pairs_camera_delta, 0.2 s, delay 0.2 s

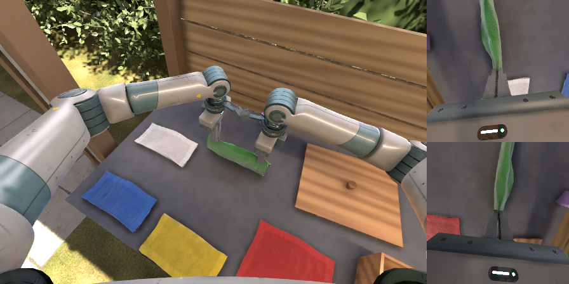R 168 58 738, 0 57 82, 49 -72 49, 5. L 8 -15 793, 1 57 82, -49 71 -50, 4. Base. Head 0 54. Camera 756, 0 -58 -81

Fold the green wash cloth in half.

R: position x=-19 y=+40 z=+0 rotation rx=+3.9 ry=+1.7 rz=-1.1 grip=-5 | L: position x=-18 y=+40 z=+0 rotation rx=+3.9 ry=+1.9 rz=-1.4 grip=-2 | base forward=+0 left=+0 turn_left=+0.0 | head pan=-0.1 tilt=+0.0
